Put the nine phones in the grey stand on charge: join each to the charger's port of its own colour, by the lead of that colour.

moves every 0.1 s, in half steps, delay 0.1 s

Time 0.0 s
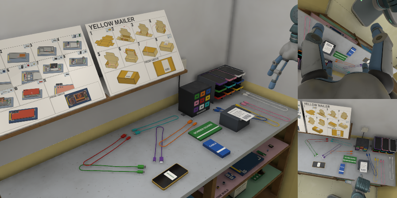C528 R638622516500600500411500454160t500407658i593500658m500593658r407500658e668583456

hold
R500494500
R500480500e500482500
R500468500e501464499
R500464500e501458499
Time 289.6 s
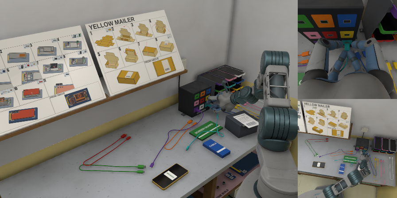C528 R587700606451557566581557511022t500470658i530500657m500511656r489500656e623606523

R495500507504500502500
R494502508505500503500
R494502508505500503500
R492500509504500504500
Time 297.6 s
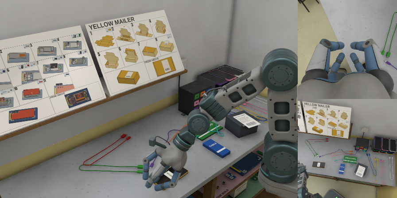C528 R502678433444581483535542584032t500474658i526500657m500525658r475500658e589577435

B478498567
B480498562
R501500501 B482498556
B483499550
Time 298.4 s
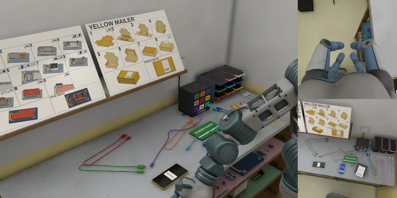C528 R519678389453581465505542591032t500474658i526500657m500525658r475500658e600577418

B496499513
R499500501 B497499505
B492499492
B480500476
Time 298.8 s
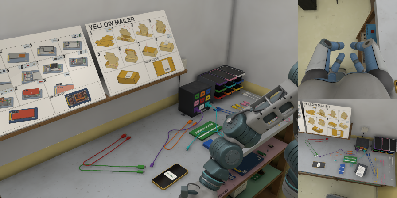C528 R521679385454581464502541591032t500474658i526500657m500525658r475500658e602577417

R504498504 B466501456
R504496507 B454502440
R502498506 B447503432
R501498501 B445504429
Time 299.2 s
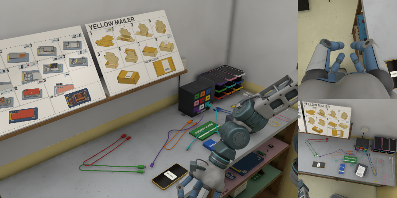C528 R532679414450581470514541590032t500474658i526500657m500525658r475500658e614577431

B446504431
B450503439
B459503451
B472502465
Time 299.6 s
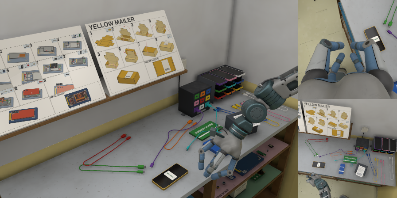C528 R554678453445581480531542586032t500474658i526500657m500525658r475500658e638577455

B487501483
R496502496 B497501496
R496502493 B502501495
B504501486
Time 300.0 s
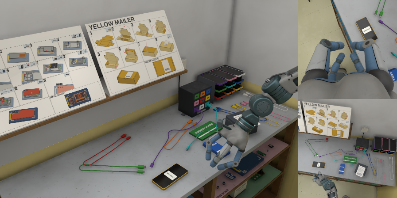C528 R559678462444581483535542584032t500474658i526500657m500525658r475500658e646577461

B505501475
R500500503 B505501467
R501500504 B506501461
B508501454
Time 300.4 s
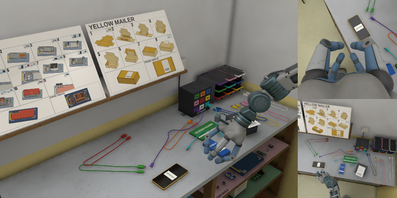C528 R559678474443581488542542581032t500474658i526500657m500525658r475500658e646576465

B510501448
B510500442
B511500436
R501500501 B512500431
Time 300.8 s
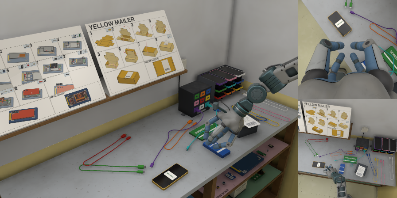C528 R563678497442581498555542573032t500474658i526500657m500525658r475500658e647577474

B513500427
B514500423
B514500420
B514500417
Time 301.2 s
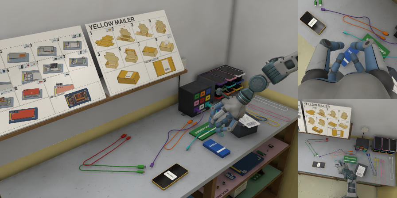C528 R575678532443581512571542557032t500474658i526500657m500525658r475500658e652577489

R501500501 B515500416
B515499415
B515499414
B515499415
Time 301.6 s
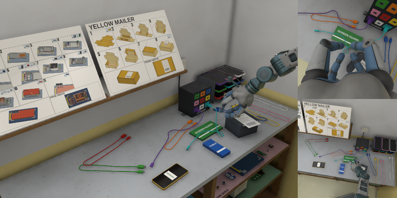C528 R593679558447581524582542540032t500474658i526500657m500525658r475500658e657577499

B514499418
B514499420
B514499424
B513499428
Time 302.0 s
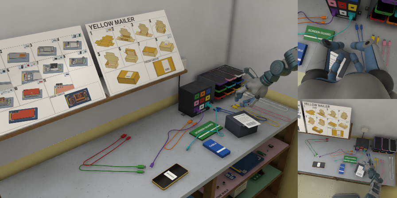C528 R619678582454581537589542519032t500474658i526500657m500525658r475500658e667577509

B512499432
B511499438
R499500499 B510500444
B509500451
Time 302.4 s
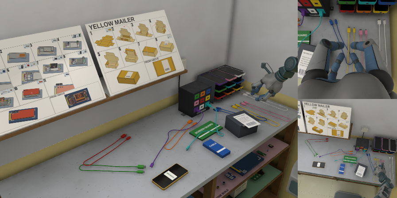C528 R644679597462581545591542501032t500474658i526500657m500525658r475500658e677577516

B508500457
B507500464
R499498501 B505500471
R497498500 B504500479
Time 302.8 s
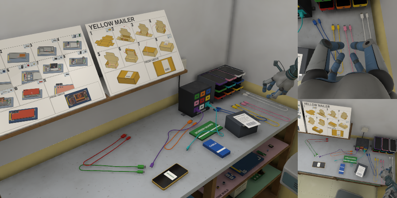C528 R663678603469581550590542489032t500474658i526500657m500525658r475500658e685577519

B502500488
R497500500
hold
hold
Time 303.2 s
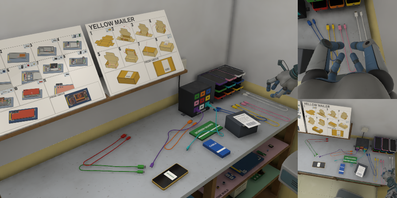C528 R666678604470581550590542486032t500474658i526500657m500525658r475500658e686577519

hold
hold
hold
hold
R496514525501500501500
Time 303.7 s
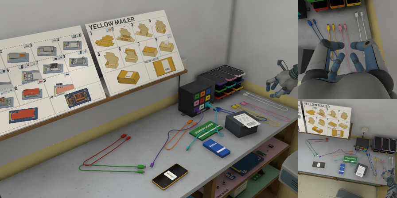C528 R665678604470581550590542487032t500474658i526500657m500525658r475500658e686577519

R491528550504498502500
R487540573507498505500
R487544581510498505500
R486546587510498505500
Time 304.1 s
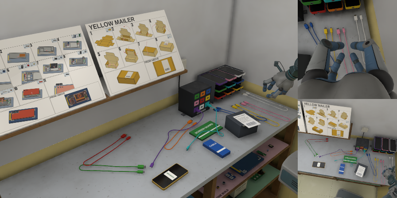C528 R663683613468579552589544489032t500474658i526500657m500525658r475500658e686580531

R483548590508498503500
R483548590508500503500
R485544586510500505500
R489536569508498503500
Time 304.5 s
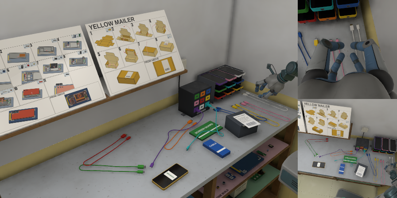C528 R660694632465576555588547492032t500474658i526500657m500525658r475500658e686591549

R493526549507498502500
R495514528504500502500
R498506515
R498502507
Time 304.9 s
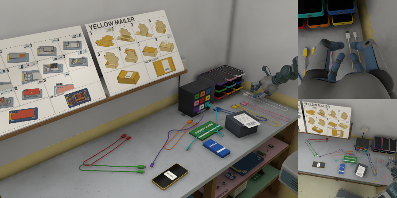C528 R658700643463573558587549495032t500474658i526500657m500525658r475500658e686600558

hold
hold
hold
R492508518501498501500t500505500i495500500m500495500r506500500
